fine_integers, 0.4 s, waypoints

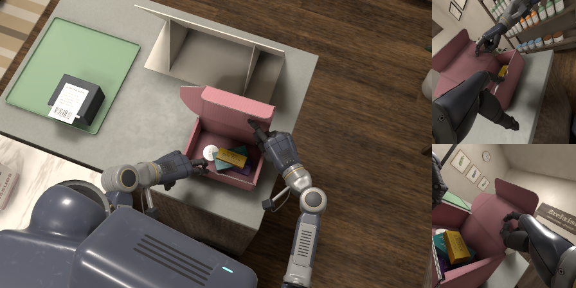R 506 21 988, 41 57 -71, 43 57 70, 0, tips 32 78 94, 31 112 118, 5 40 64, -10 37 59, -22 37 55. L 318 158 961, 15 -11 -98, -78 59 -19, 96, tips 15 13 123, 24 -105 124, 7 -106 125, -10 -40 66, -21 -39 60. Base. Camera 80 -52 2096, 30 15 -94, 46 -89 0
50610,2057,98802,8455,25806,10564,0,3233,7780,9437,3114,11209,11753,539,3986,6407,-1023,3722,5893,-2223,3707,5460,31771,15759,96085,-13579,27216,-2536,9600,1516,1251,12272,2398,-10480,12450,658,-10599,12542,-982,-4028,6591,-2129,-3881,5952,0,0,0

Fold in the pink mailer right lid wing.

48774,937,99042,8222,25972,10453,0,3225,7779,9430,2919,11250,11854,539,3988,6398,-1031,3728,5889,-2200,3709,5447,31551,15836,95152,-13678,27492,-1926,8868,1515,1262,12268,2217,-9844,12650,861,-10134,12614,-990,-4037,6595,-2109,-3931,5879,10,-3,0
